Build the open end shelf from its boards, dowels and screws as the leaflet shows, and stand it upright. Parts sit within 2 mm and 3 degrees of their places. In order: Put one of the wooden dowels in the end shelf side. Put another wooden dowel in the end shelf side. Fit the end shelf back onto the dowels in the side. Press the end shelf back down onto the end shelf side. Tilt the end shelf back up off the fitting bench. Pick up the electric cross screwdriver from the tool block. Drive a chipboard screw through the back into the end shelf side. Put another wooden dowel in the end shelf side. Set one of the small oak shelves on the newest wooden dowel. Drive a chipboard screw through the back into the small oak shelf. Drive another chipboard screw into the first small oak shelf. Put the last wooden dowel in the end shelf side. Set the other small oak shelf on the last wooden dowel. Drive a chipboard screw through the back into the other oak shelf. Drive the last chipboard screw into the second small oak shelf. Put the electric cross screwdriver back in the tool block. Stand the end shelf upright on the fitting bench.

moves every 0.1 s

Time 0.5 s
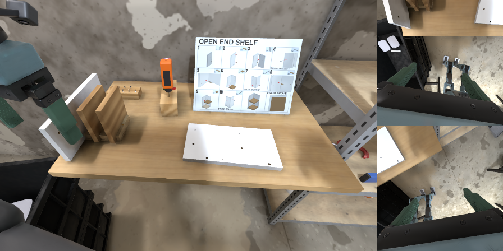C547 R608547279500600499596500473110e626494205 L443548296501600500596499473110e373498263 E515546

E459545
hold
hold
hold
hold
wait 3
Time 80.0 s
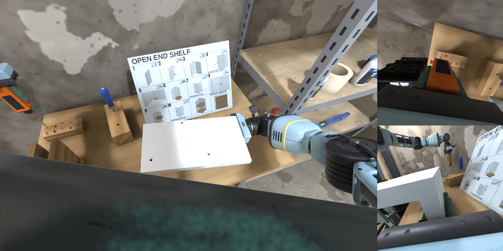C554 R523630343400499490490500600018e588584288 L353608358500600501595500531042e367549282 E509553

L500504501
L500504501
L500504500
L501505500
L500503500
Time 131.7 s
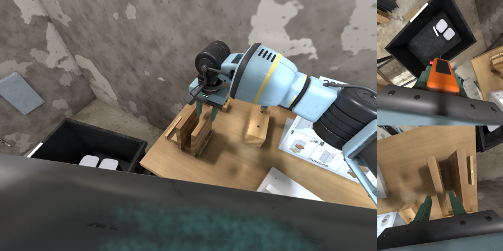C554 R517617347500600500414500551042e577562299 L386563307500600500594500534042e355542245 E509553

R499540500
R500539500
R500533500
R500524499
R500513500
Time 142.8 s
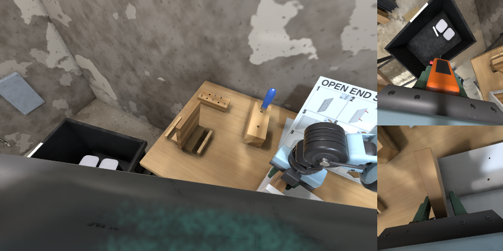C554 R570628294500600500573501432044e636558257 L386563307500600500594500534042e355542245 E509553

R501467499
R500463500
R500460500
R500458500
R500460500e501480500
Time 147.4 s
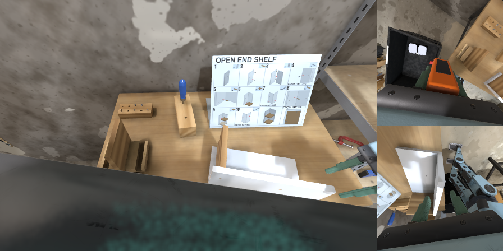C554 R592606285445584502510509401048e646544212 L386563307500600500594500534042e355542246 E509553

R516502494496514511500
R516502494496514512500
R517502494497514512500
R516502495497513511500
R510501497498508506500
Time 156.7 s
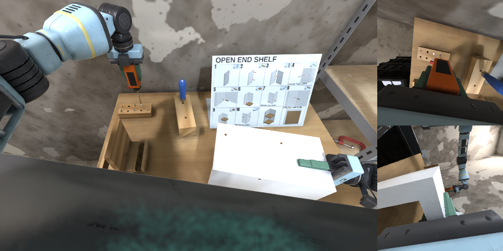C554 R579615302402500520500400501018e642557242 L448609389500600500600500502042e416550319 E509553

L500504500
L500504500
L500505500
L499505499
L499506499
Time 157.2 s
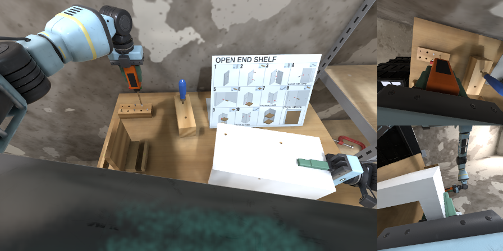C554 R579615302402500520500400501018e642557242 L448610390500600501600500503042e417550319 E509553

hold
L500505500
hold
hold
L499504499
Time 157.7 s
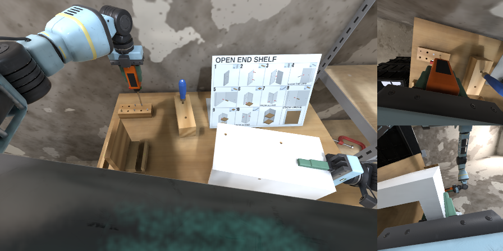C554 R579615302402500520500400501018e642557242 L448610390500600501600500503042e417550320 E509553

hold
hold
hold
hold
L500501499
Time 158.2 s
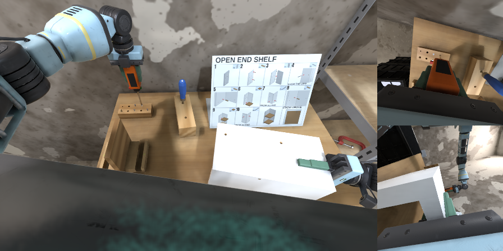C554 R579615302402500520500400501018e642557242 L448610390500600501600500502042e416550319 E509553

L500497500
L499494500
L500489500
L500484500
L500483500
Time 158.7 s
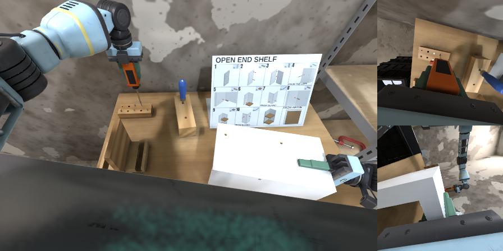C554 R579615302402500520500400501018e642557241 L447605389500600500600500502042e416549319 E509553

L500482500
L501481500
L500477500
L500475500
L500482500
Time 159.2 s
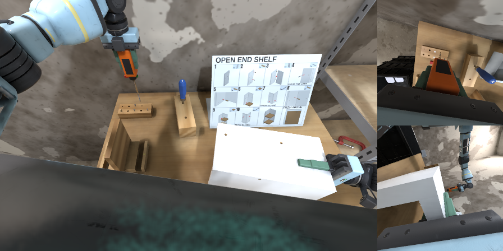C554 R579615302402500520500400501018e642557242 L448594390500600501600500502042e416544319 E509553

hold
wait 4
L500500499
hold
hold
hold
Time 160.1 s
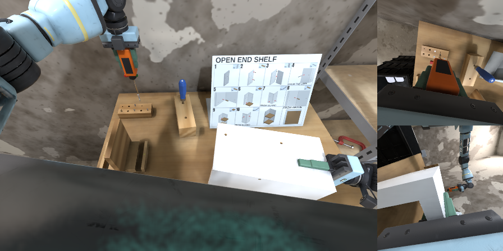C554 R579615302402500520500400501018e642557242 L448594389500600500600500502042e416543319 E509553

L514489489500503500500
L529480478500507500500e495490498
L536475474500509500500e497487498
L536477473500509500500e501489500
L535478473499508500500e504491501
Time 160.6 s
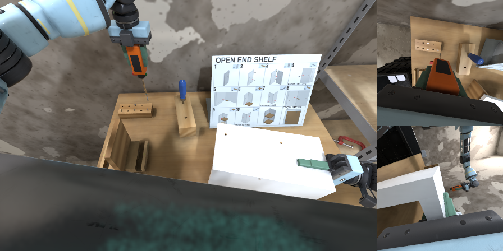C554 R579615302402500520500400501018e642557242 L461585379499600501600501491042e414539319 E509553

L535476474500508499500e507490501
L536476474500509500500e510489502
L536476474500509500500e513488503
L535478473499508500500e515490503
L535475474500508500500e516488502
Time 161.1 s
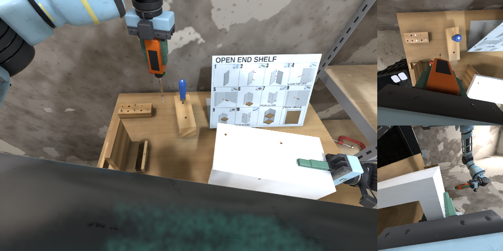C554 R579615302402500520500400501018e642557242 L478574366500600500597500477042e420534320 E509553

L535476473500509500500e519486502
L535478474500509500500e519479500
L536479473500508500500e520478499
L536483473499508500500e523485500
L537489472499509500500e525491500
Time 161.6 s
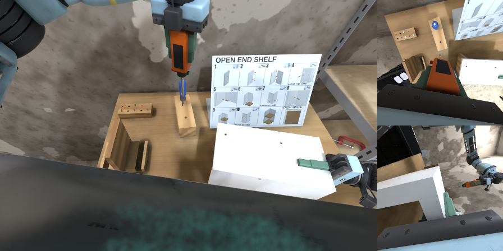C554 R579615302402500520500400501018e642557242 L499562350499600500592501460042e431525320 E509553

L538492472500509499500
L539496471500508499500
L539499470500508500500
L539499470500509500500
L539499470500509500500
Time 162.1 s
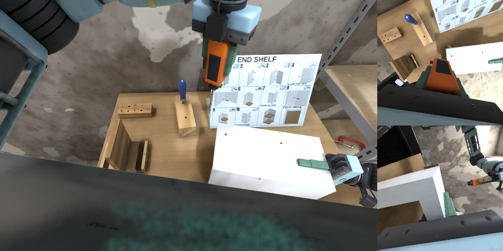C554 R579615302402500520500400501018e642557242 L520560334500600500584500446042e447523320 E509553

L539499471500508500500
L537499473500507499500e532495492
L523499483500505499500
L507499494
hold
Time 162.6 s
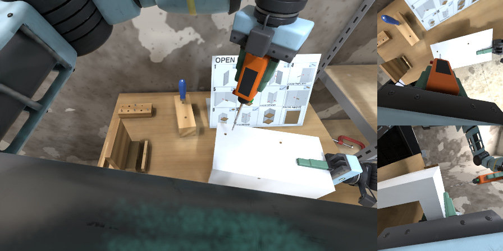C554 R579616303402500520500400501018e642557243 L534561324500600500578500437042e459522317 E509553

hold
hold
hold
hold
L494505505
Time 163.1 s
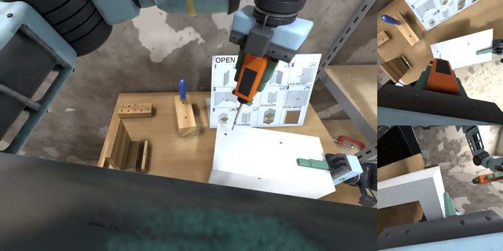C554 R579616303402500520500400501018e642557242 L534561324500600500578500437042e459522317 E509553

L489512508
L491514506
L497511502
L500505500
hold
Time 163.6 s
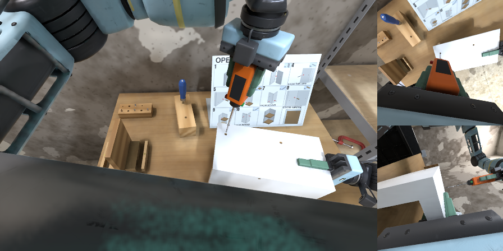C554 R579616303402500520500400501018e642557242 L531566326500600500578500437042e456525319 E509553

hold
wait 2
L501501500
L501503500
L501504500
L500504500
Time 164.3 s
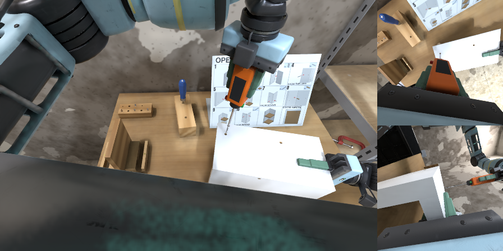C554 R579616303402500520500400501018e642557242 L531568326500600500578500437042e456526319 E509553

L500505500
L500505500
L500504500
L500504500
L500504500
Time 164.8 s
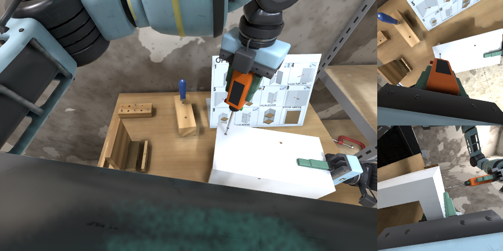C554 R579616303402500520500400501018e642557242 L531571326500600500578500437042e456528319 E509553

L500504500
L500505500
L500505500
L500504499
L500504499
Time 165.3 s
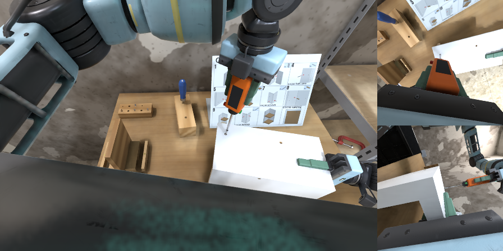C554 R579616303402500520500400501018e642557242 L531574326500600500578500437042e456530320 E509553

L500504500
L500505500
hold
hold
hold
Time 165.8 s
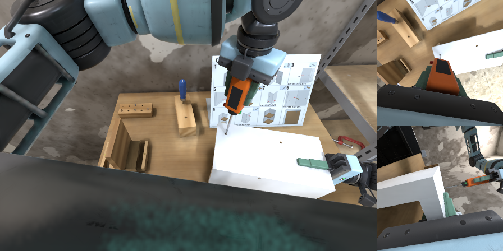C554 R579616303402500520500400501018e642557243 L531574327500600500578500438042e456530320 E509553

L500506500
L500509500
L500511500
L500513500
L501514500
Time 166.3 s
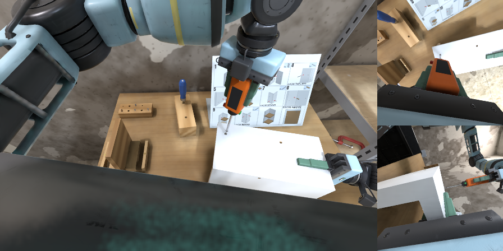C554 R579616303402500520500400500018e642558243 L531575327500600500578500438042e456530320 E509553

hold
L501514501
hold
L500514501
hold
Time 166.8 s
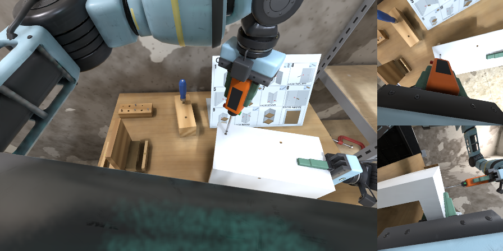C554 R579616303402500520500400501018e642558243 L531575327500600500578500438042e456530320 E509553

hold
hold
L501514500
hold
hold
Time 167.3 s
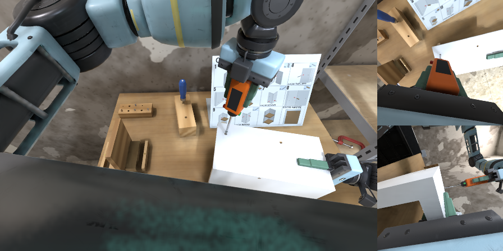C554 R579616303402500520500400501018e642557243 L531576327500600500579500438042e456531320 E509553

L501514501
hold
L500514501
L500514500
L500515501
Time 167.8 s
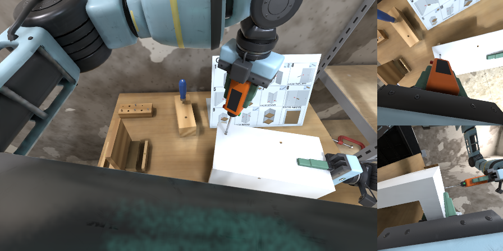C554 R579616303402500520500400500018e642557243 L531576327500600500579500438042e456531320 E509553

hold
hold
L501515501
hold
hold
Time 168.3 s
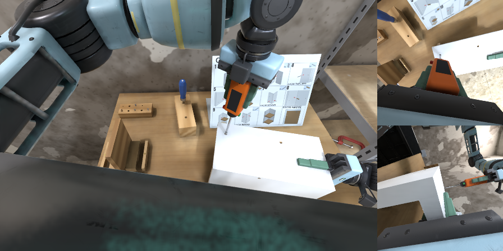C554 R579616303402500520500400500018e642557243 L531576327500600500579500438042e456531320 E509553

L500515500
hold
L501515501
L501515501
hold
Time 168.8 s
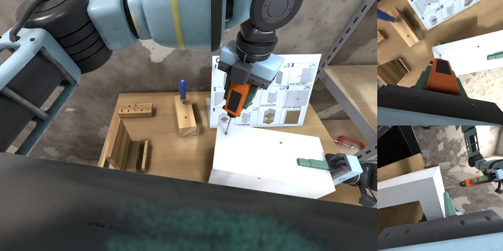C554 R579616303402500520500400500018e642557243 L532577327500600500579500438042e456532320 E509553

L500515501
L500515501
hold
L501515501
L501515501
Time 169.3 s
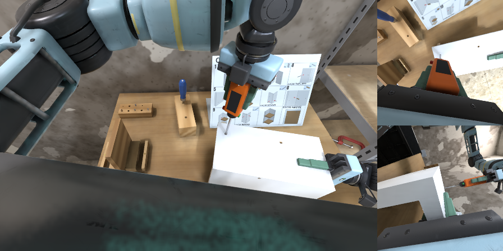C554 R579616303402500520500400500018e642557243 L531577327500600500579500438042e456532321 E509553

hold
L500515501
L500515501
L500515501
L501515501
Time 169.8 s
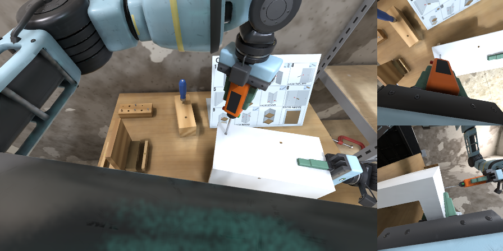C554 R579616303402500520500400500018e642557243 L531578327500600500579500439042e456532321 E509553

L501515501
hold
L500516500
hold
hold
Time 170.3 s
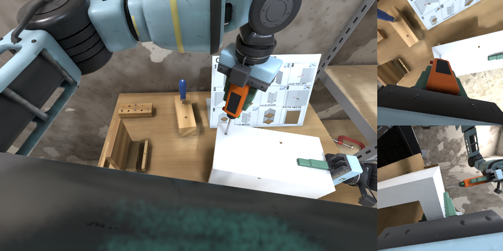C554 R579616303402500520500400500018e642557243 L531578327500600501579500439042e456532321 E509553

hold
hold
hold
hold
hold
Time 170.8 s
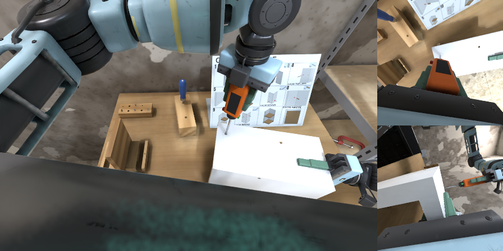C554 R579616303402500520500400501018e642557243 L531579326500600500579500439042e456532321 E509553

hold
L500514501
L500515501
hold
L501515501
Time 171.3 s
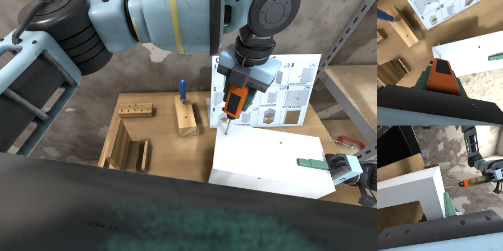C554 R579616303402500520500400500018e642557243 L531579327500600500579500439042e455533321 E509553

L501516501
hold
hold
hold
L500509501
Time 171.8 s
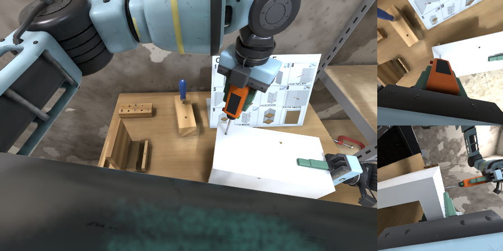C554 R579616303402500520500400501018e642557243 L532579327500600500580500440042e456533321 E509553

L500503501
L500497500
L500489500
L500474500
L501467500
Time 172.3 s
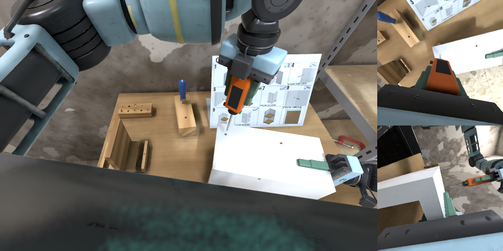C554 R579615302402500520500400501018e642557242 L531571326500600500578500437042e455530320 E509553

L501478500
L500493500
hold
hold
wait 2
L501501501
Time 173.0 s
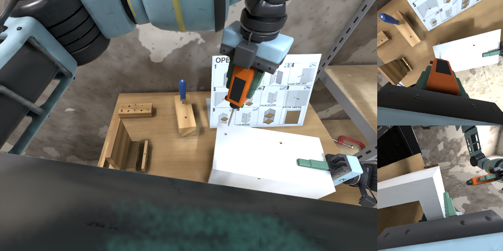C554 R579616302402500520500400501018e642557242 L531568326500600500578500437042e456527319 E509553

L501502501
hold
hold
hold
R500496500500499501500 L483500513500496500500
R500489501498499502500 L466500526500493500500
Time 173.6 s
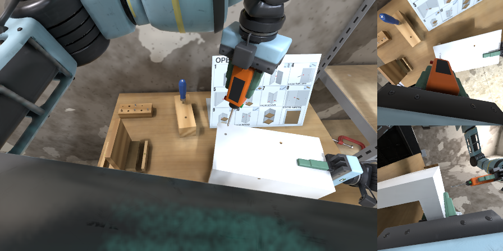C554 R579615302402500520500400501018e642557242 L529568328500600501579500439042e454528320 E509553

R500483505493499503500e503497494 L457500532500491500500e462501505
R500481508488499505500e502498496 L457499531500491500500e465500503
R502483509485500508500e500499502 L459500529499492500500e467501501
R502485510483500509500 L460500530500492500500
R501487512482500509500 L459501530500491500500
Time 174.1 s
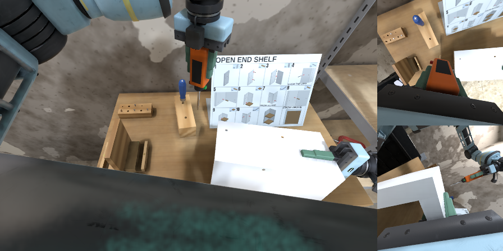C554 R580609306402504519501403523018e643554240 L507568345501600500588500452042e435528321 E509553

R500489513482500510500 L459504530500491501500
R501491512482500510500 L460509529500492501500
R502492511482500509500 L461513528500492500500
R502495511481500509500 L462516527500492500500
R501497511481501509500 L463518527500492500500e481508497
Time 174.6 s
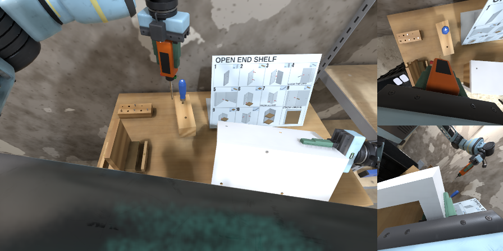C554 R581606313402503519508416554018e641553245 L486573361500600500594500467042e422533320 E509553

R500500510482501509500 L463521527500491500500e484508497
R501502510482500509500e494507512 L462520527500491500500e486509497
R501504509481499509500e493509513 L463520527500492500500e489509497
R501506509481500509500 L463521526500492500500e492510498
R500508509481500508500 L463520527500491500500e494509499
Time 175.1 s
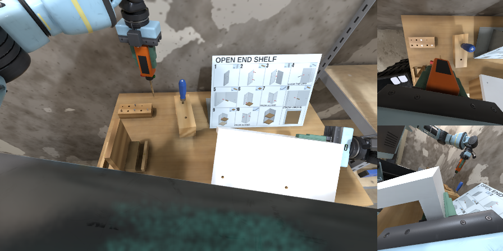C554 R583609319402501519514440579018e638556252 L466584376500600500598499482042e415538319 E509553

R500510508481500508500e493514510 L462520527500491501500e498509500
R500514506481500508500e492517510 L463522526500492501500e502510501
R501514506481500508500e490514512 L464518526501492500500e506508501
R501516506482499507500e488513514 L465518526501492500500e513508503
R500519504482499507500e487516514 L467519525500492500500e520508505
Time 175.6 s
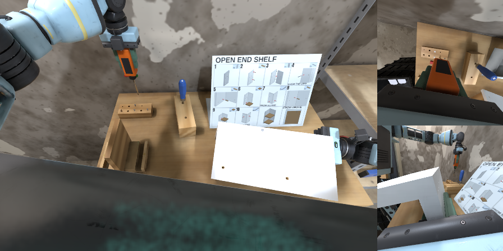C554 R584618323402500520519472594018e634562259 L445595391500600500600500498042e417542320 E509553

R499521503482499507500e486518513 L479513516500495500500e517505504
R500522503483499506500e485518512 Le507501501
R500518501488499505500e486517507
R499514499493499504500e489515502
R499510499497499502500e492511501
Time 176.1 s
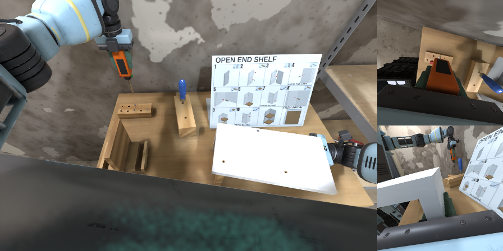C554 R584628325402498520520500598018e627571264 L440598395500600500600500502042e421544320 E509553

R499507499e495508499
Re497505498
hold
R499504498
hold
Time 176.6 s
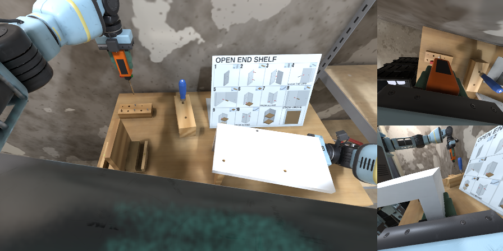C554 R584629326402497520520501598018e626574265 L440599395500600500600500502042e421544321 E509553

L500499500
L500499499
L499508492
L500517484
L500519486
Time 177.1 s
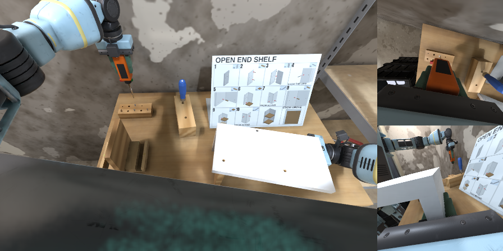C554 R584629326402497520520501598018e626574265 L440603392500600500600500502042e415546319 E509553

L500513494
L501506499
L500502500
hold
hold
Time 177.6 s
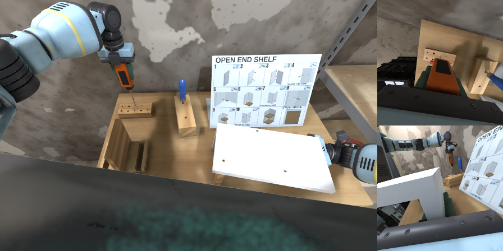C554 R584629326402497520520501598018e626574265 L440607390500600500600500502042e413548318 E509553

hold
hold
L500497500
L500496500
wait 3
L501500500
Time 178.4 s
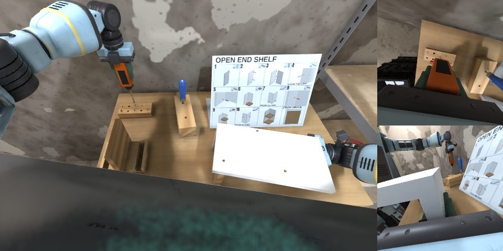C554 R584629326402497520520501598018e626574265 L440607390500600500600500502042e412548318 E509553

L501502500
L501504500
L500505500
L500505500
L500505500
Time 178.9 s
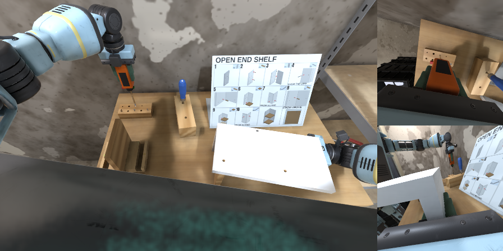C554 R584629326402497520520501598018e626574265 L440609390500600500600500502042e413549318 E509553

L500505500
L500505500
hold
hold
L499504500
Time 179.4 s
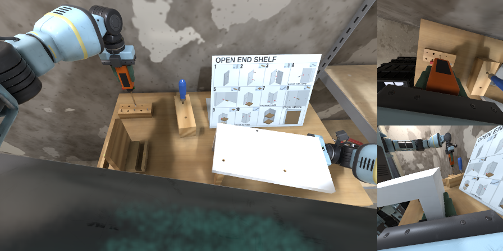C554 R584629326402497520520501598018e626574265 L440610390500600500600500502042e413550318 E509553

hold
L500504500
hold
hold
hold
